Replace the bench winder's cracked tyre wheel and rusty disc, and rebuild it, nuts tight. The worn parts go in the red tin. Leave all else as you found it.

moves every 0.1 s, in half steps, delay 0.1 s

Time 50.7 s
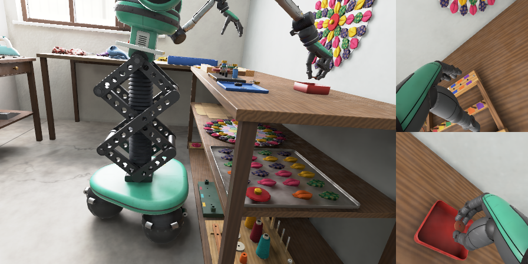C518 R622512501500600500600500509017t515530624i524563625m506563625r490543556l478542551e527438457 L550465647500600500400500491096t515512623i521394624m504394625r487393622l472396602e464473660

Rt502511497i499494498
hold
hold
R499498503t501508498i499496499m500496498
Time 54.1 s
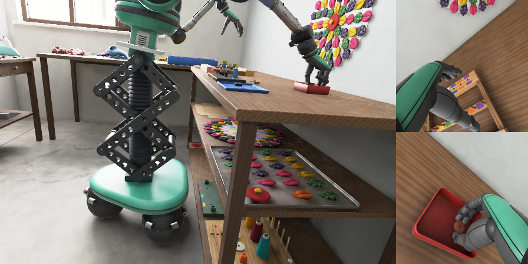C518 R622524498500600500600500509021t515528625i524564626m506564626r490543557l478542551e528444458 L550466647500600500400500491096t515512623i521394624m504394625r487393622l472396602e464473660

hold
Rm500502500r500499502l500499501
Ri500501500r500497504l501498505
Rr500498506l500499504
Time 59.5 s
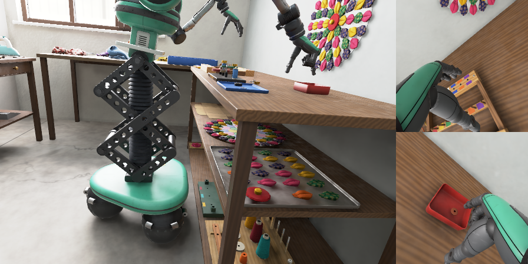C518 R603509495500600500599500513066t515492624i515603625m506543574r490540566l479539560e518433441 L550466648500600500400500491096t515512623i521394624m504394625r487393622l472396602e464473660

R404496465500486500500t500512495i500487497e430502430
R396500462501486502500t500510488i500490493e418524427
R396502462501486502500t501511484i500489486e409534430
R396504460499488503500t501510487i501489485
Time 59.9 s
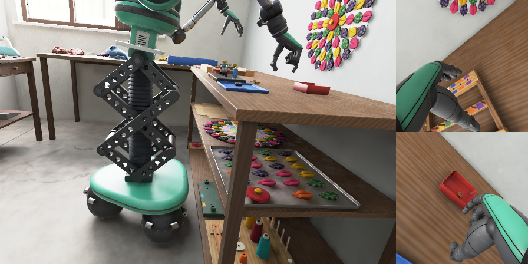C518 R582508488501600500597499524040t515510617i515586621m506543574r490540566l479539560e503434426 L550465647500600500400500491096t515512623i521394624m504394625r487393622l472396602e464473660

R396506460498488501500i502489489
R396508462500486500500i501495495
R400514465499486503500t500505499i500497499
R422522471499486503500t500502500i500499500
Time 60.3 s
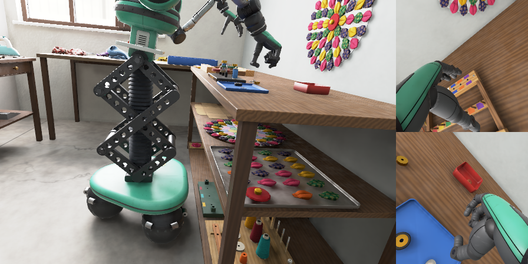C518 R560509480501600500594499533026t516518606i516574607m506543574r490540566l479539560e479441415 L550466647500600500400500491096t515512623i521394624m504394625r487393622l472396602e464473660

R447526479499486503500t500503499i500496499m500500498r500500498l500501498
R474518490499490503500t501500500i500499500m500501500r499500500l500501500
Rt500501500i500498500m500500499
Rt500500501i500500501m500500501r500500501l500500501
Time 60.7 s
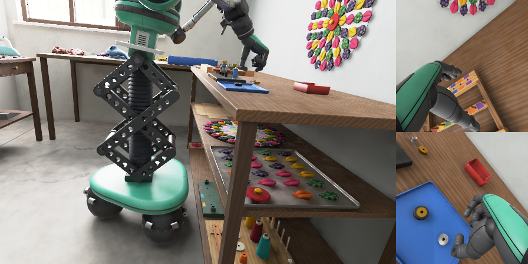C518 R550513477500600500591500541022t517521606i517572607m506544574r490540565l479540559e465446412 L550465647500600500400500491096t515512623i521394624m504394625r487393622l472396602e464473660

Rt500501500i500498500
R497504497i500501500
R479522492i500501500
R464540487i500501500
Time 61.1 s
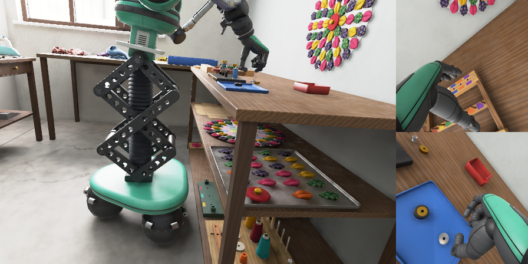C518 R549514476500600500591500541021t516522606i517572607m506544574r490540566l479540560e465446412 L550466647500600500400500491096t515512623i521394624m504394625r487393622l472396602e464473660

R472544490
R489540496
R497524499
hold
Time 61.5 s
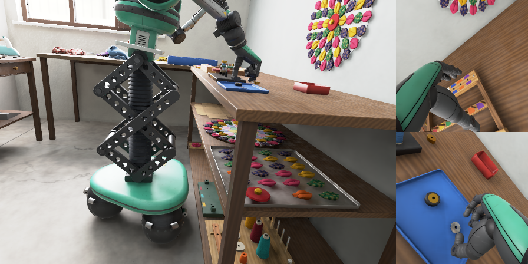C518 R544523475500600500591500541021t517522606i517572608m506544574r490540566l479540560e462446412 L550465647500600500400500491096t515512623i521394624m504394625r487393622l472396602e464473660

R501500502
hold
R500498500
R500500500
R502506499
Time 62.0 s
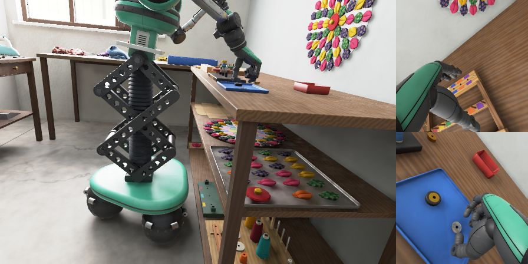C518 R544524475500600500591500541021t517522606i517572608m506544574r490540566l479540560e462446412 L550465647500600500400500491096t515512623i521394624m504394625r487393622l472396602e464473660

R502512499
R499518498
R499520498
R500518500
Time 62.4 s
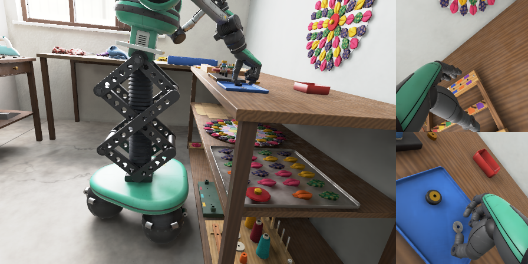C518 R545526475500600500591500541021t517522606i517572608m506544574r490540566l479540560e463446412 L550466647500600500400500491096t515512623i521394624m504394625r487393622l472396602e464473660

R500516500
hold
R500502500
hold
